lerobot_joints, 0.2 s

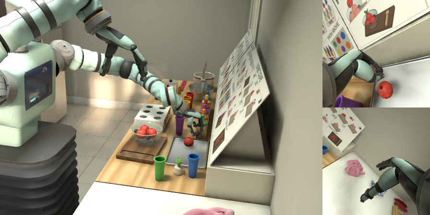R joints 112 85 -67 99 -120 107 -173, 480 -291 463, 0 0 -100, 100 0 0, 81, tips 13 -10 103, 18 89 104, 3 90 105. L joints 62 53 -64 86 52 -80 114, 629 273 69, 19 -4 -98, -84 -52 -14, 7, tips 13 -25 104, 13 -54 105, 5 -36 57. Torso joints 284. Base. Camera 717 -1072 697, -17 92 -36, 98 19 3
{"right_j1.pos": 112.4, "right_j2.pos": 85.1, "right_j3.pos": -66.9, "right_j4.pos": 99.4, "right_j5.pos": -120.1, "right_j6.pos": 107.3, "right_j7.pos": -172.6, "right_grip.pos": 100, "right_thumb_x.pos": 12.6, "right_thumb_y.pos": -10.4, "right_thumb_z.pos": 103.3, "right_index_x.pos": 17.8, "right_index_y.pos": 89.0, "right_index_z.pos": 104.3, "right_middle_x.pos": 3.4, "right_middle_y.pos": 89.6, "right_middle_z.pos": 105.3, "left_j1.pos": 61.9, "left_j2.pos": 52.9, "left_j3.pos": -64.1, "left_j4.pos": 86.0, "left_j5.pos": 52.5, "left_j6.pos": -79.5, "left_j7.pos": 114.1, "left_grip.pos": 9, "left_thumb_x.pos": 12.8, "left_thumb_y.pos": -25.3, "left_thumb_z.pos": 104.4, "left_index_x.pos": 13.1, "left_index_y.pos": -53.8, "left_index_z.pos": 105.2, "left_middle_x.pos": 5.0, "left_middle_y.pos": -36.3, "left_middle_z.pos": 56.9, "t1.pos": 283.9, "forward.pos": 0.0, "left.pos": 0.0, "turn_left.pos": 0.0}

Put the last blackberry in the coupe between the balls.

{"right_j1.pos": 112.4, "right_j2.pos": 85.1, "right_j3.pos": -66.9, "right_j4.pos": 99.4, "right_j5.pos": -120.2, "right_j6.pos": 107.3, "right_j7.pos": -172.6, "right_grip.pos": 100, "right_thumb_x.pos": 12.6, "right_thumb_y.pos": -10.3, "right_thumb_z.pos": 103.3, "right_index_x.pos": 17.8, "right_index_y.pos": 89.0, "right_index_z.pos": 104.3, "right_middle_x.pos": 3.4, "right_middle_y.pos": 89.6, "right_middle_z.pos": 105.3, "left_j1.pos": 58.4, "left_j2.pos": 63.4, "left_j3.pos": -63.2, "left_j4.pos": 99.3, "left_j5.pos": 53.3, "left_j6.pos": -69.4, "left_j7.pos": 102.5, "left_grip.pos": 0, "left_thumb_x.pos": 13.1, "left_thumb_y.pos": -31.0, "left_thumb_z.pos": 103.0, "left_index_x.pos": 13.1, "left_index_y.pos": -48.5, "left_index_z.pos": 103.7, "left_middle_x.pos": 4.9, "left_middle_y.pos": -36.3, "left_middle_z.pos": 56.8, "t1.pos": 283.9, "forward.pos": 0.0, "left.pos": -0.1, "turn_left.pos": 0.0}
